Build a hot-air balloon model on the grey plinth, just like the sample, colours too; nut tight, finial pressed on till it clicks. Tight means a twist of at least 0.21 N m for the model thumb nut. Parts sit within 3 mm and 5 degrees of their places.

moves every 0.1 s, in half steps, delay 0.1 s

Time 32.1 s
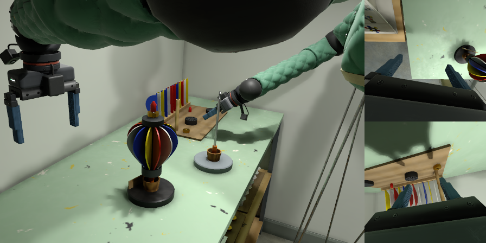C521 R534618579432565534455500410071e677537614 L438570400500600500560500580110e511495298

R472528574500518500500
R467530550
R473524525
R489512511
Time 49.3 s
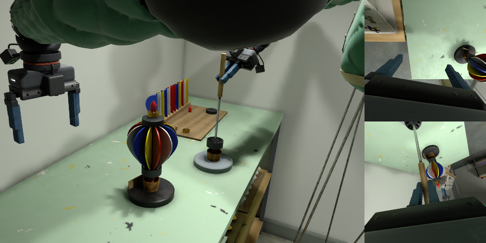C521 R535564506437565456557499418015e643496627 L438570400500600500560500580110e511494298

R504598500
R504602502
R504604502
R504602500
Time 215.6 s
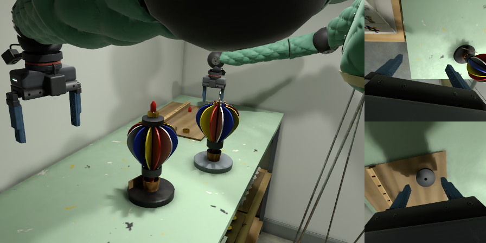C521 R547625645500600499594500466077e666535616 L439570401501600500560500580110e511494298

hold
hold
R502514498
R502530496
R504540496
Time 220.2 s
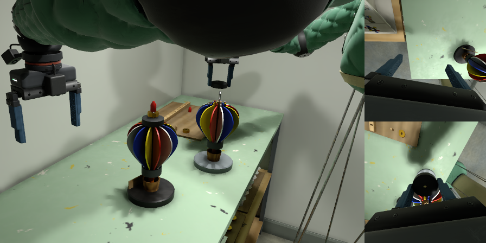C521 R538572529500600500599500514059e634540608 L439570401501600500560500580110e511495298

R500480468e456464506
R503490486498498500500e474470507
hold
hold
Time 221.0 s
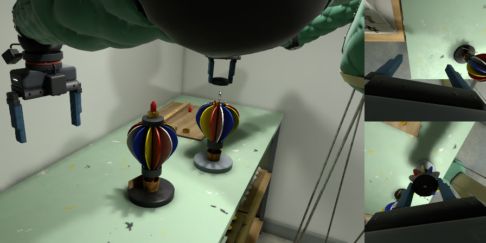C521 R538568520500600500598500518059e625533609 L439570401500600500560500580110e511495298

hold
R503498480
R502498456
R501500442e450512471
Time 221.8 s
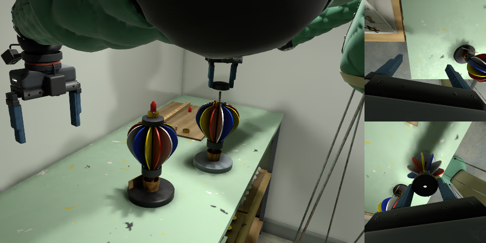C521 R537569508500600500598500517059e616533604 L438570401501600500560500580110e511495298

R506520502
R504520500
R502516500
R502510500
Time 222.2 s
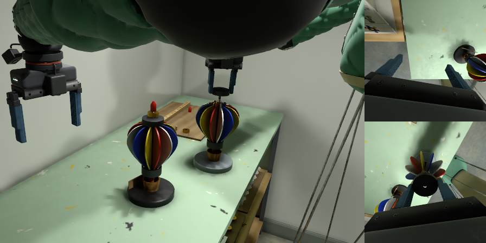C521 R537574507500600499598501517059e617533604 L439570401500600500560500580110e511495298

hold
hold
hold
hold
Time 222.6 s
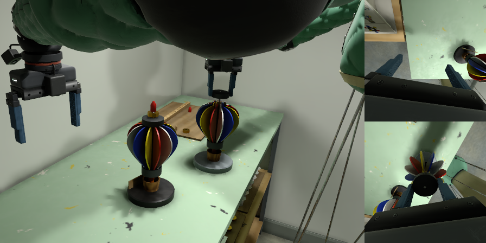C521 R537576507500600500598500518059e617534604 L439570401500600500560500580110e511495298

hold
R502498500
R502504500
R504508500
R504510500
R504508500
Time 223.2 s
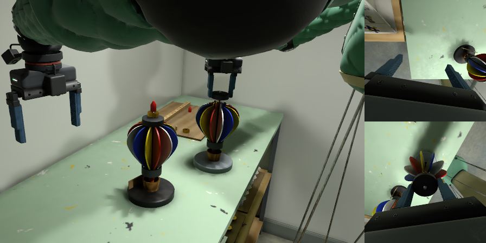C521 R537577507500600500598500517059e617534604 L439570401500600500560500580110e511495298

R502508500
R502508500
R504510500
R504510500
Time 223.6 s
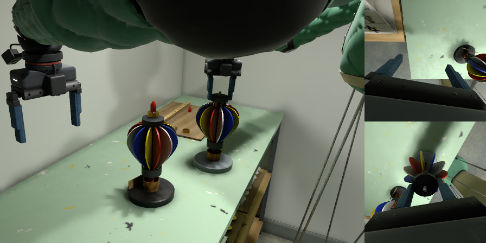C521 R537579507500600500598500517059e618535604 L439570401500600500560500580110e511495298

R504508502
R504508502
R504508500
R504508500
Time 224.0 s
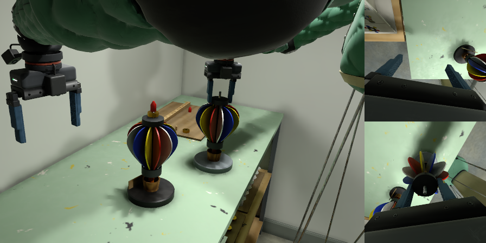C521 R537582507500600499598500518059e618536604 L439570401500600500560500580110e511495298

hold
hold
R502500502500500500514
R502500502500500500511
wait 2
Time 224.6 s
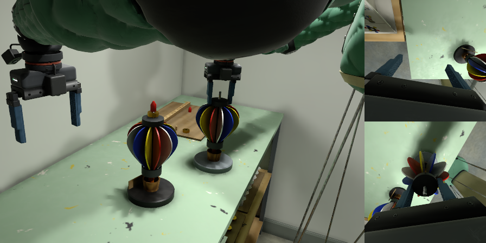C521 R537583507500600500598500518070e619537603 L439570401500600500560500580110e511495298

R504492500
R504474500
R502452500
R502440504500496500500
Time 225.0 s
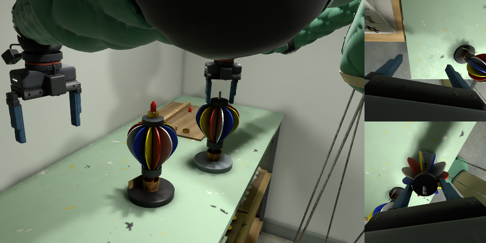C521 R537580507500600500598500517070e618535604 L439570401501600500560500580110e511495298

R500440508500488500503
R492460528500464500500e489456519
R485486549500438500495e500448528
R480506569500418500500e512446531
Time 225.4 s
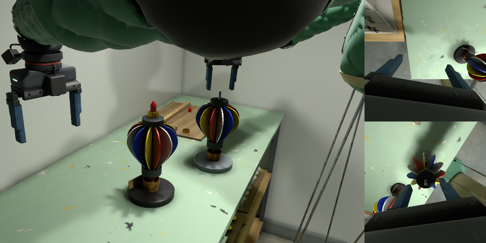C521 R536570509500600500596500529070e616530606 L439570401500600500560500580110e511495298

R476514577500410500492e516452529
R474520581500406500500e515452527
R473526586500404500497
R471536590500406500500
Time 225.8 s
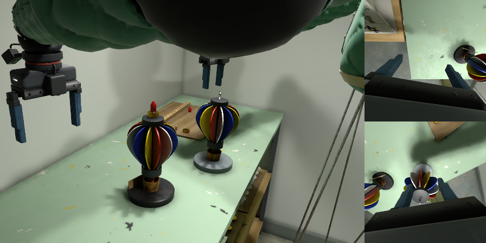C521 R531573525500600500561500579062e621519613 L439570401500600500560500580110e511495298

R469546594500406500497
R469556594500406500500e507476512
R471560586500404502497
R474564576500404502500
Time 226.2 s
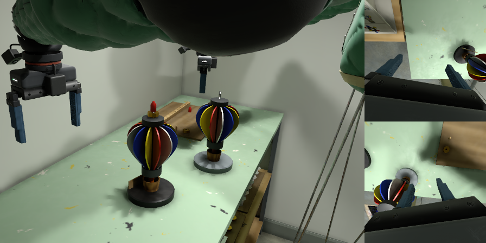C521 R523585546501600500490501599053e625512618 L439570401500600500560500580110e511495298

R478568571500402502497
R481566563500404502500e484496495
R483568559502402502500e480496493
R483568555502400502500e473502489
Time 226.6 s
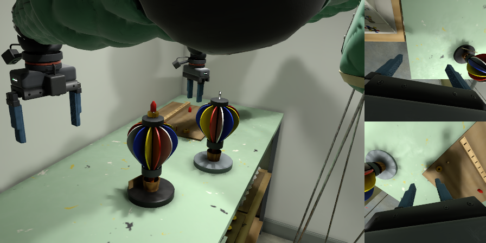C521 R517599560501600500428501569050e625511618 L439570401500600500560500580110e511494298

R485570551500402502495e475510487
R486568545500408502500e471512486
R490562535500422500500
R493560522500448500500
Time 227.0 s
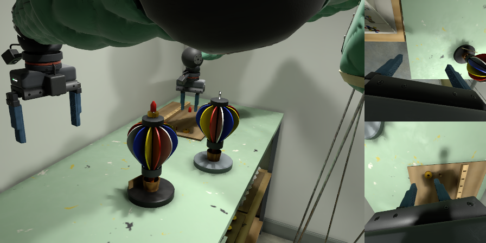C521 R514614570500600500400500509045e622512617 L439570401500600500560500580110e511495298

R499558512500476502500
R502542504500492502500
R502516500
hold
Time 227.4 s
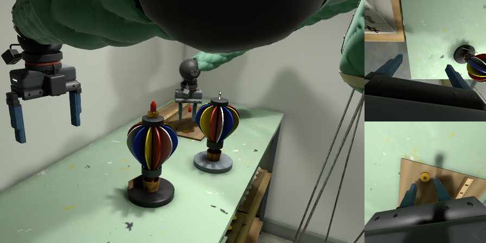C521 R513625572500600500400500492045e620516615 L439570401501600500560500580110e511494298

R504498500
hold
R504510500
R504524500
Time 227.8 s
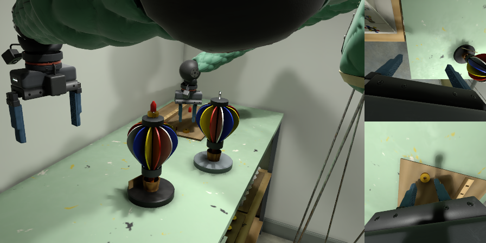C521 R513625572500600500400500492045e621516615 L439570401500600500560500580110e511494298

R504536500
R502540502
R504538502e481522483
R504534502e481518483
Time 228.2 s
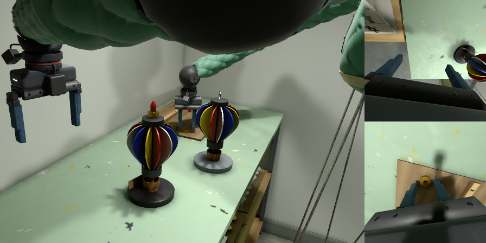C521 R513632572500600500400500492045e620520613 L439570401500600500560500580110e511495298

R502522500
hold
hold
R502496500500500500460
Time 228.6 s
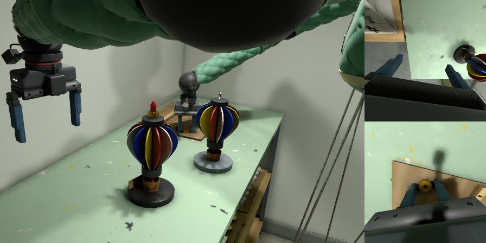C521 R513637572500600500400500492045e619522611 L439570401501600500560500580110e511494298

R502496500500500500460
R502496500500500500463
hold
hold
hold
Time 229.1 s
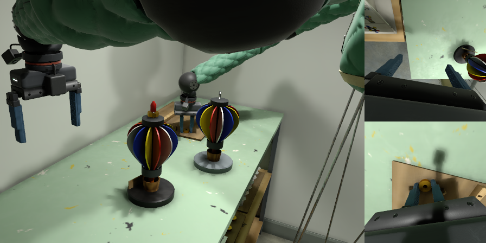C521 R513637572500600500400500492029e618522611 L439570401501600500560500580110e511494298

R504470500
R504444496500496502500
R509428485500480502500
R518426467500458500500
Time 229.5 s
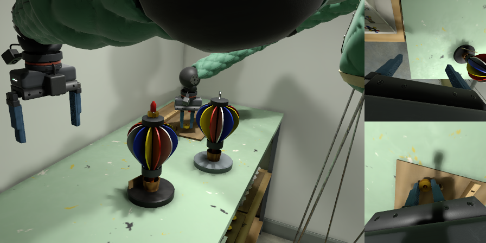C521 R513630572499600500401499489029e620519613 L439570401501600500560500580110e511494298

R523414451500434498500e487448515
R527402434500416498500e481440513
R530398428500408500500e483436513
R536398426500404500500e483434511
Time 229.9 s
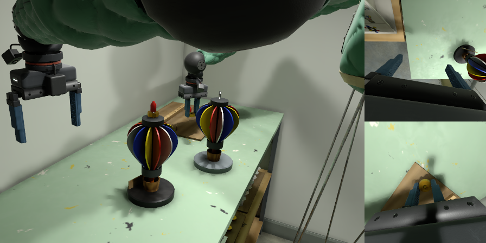C521 R518609559499600501423500436029e620505618 L439570401501600500560500580110e511494298

R538404428500406498500
R540402426498406498500
R542404426498408498500
R544408428500408498500e474438499
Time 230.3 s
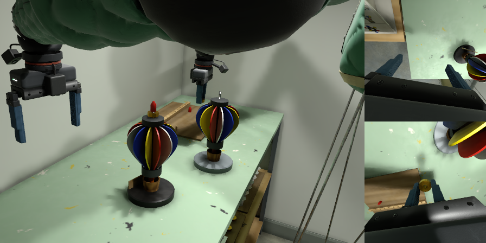C521 R526590544499600500479500402029e618492620 L439570401501600500560500580110e511495298

R548410421500408498500e470440496
R548414417500410498500e463444490
R541424408500416500500e453454482
R533438402500426500500e436462471
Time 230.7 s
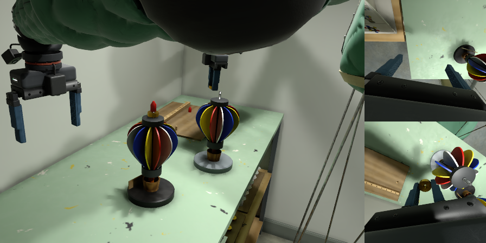C521 R535573527499600500542501409029e612480619 L439570401501600500560500580110e511495298

R517462415498448498500
R507482438498470498500
R502492464498486500500
R503496486
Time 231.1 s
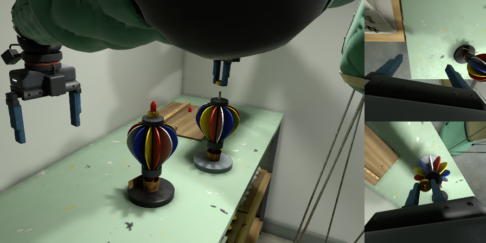C521 R537568513500600500564500423029e603477615 L438570401501600500560500580110e511495298

R504498496
R504498500500500500500
hold
hold
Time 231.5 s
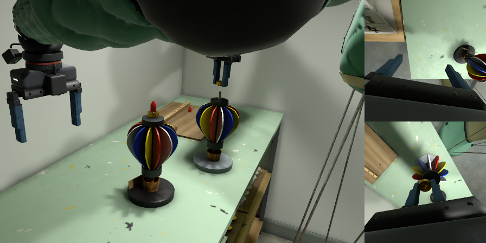C521 R537568513500600500564500423029e603477614 L439570401500600500560500580110e511495298

R502496498
hold
hold
R504496500
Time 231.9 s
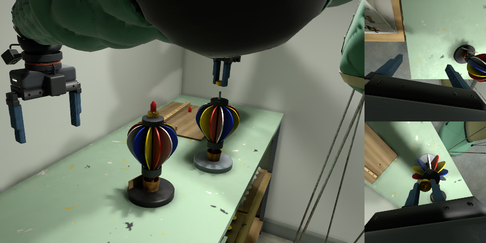C521 R537568512500600500564500423029e602477614 L439570401501600500560500580110e511495298

hold
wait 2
R501502482
R502506466
R502514470
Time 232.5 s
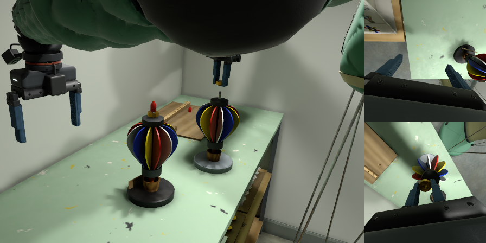C521 R537568511500600500564500423029e601477614 L439570401500600500560500580110e511495298

R503518486
R504518498
R504514502
R504508502
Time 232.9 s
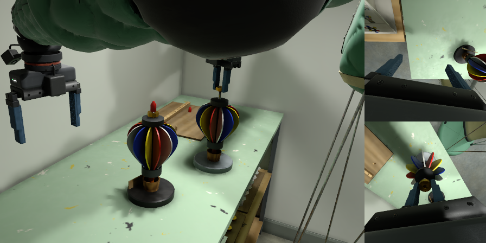C521 R537572507500600500564500423029e598480611 L438570401501600500560500580110e511495298

hold
hold
hold
R502504500
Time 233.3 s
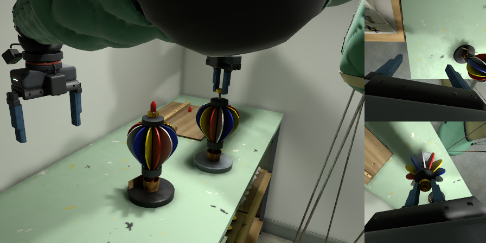C521 R537573507500600500564500423029e598481611 L439570401500600500560500580110e511495298

R504512502
R504516502
R502516502
R502508500
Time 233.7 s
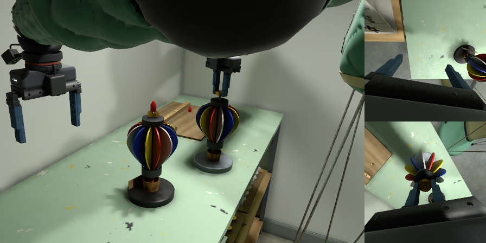C521 R537576507500600500564500423029e598482611 L439570401500600500560500580110e511495298

hold
hold
R502498500500522500500
R502498500500548500500
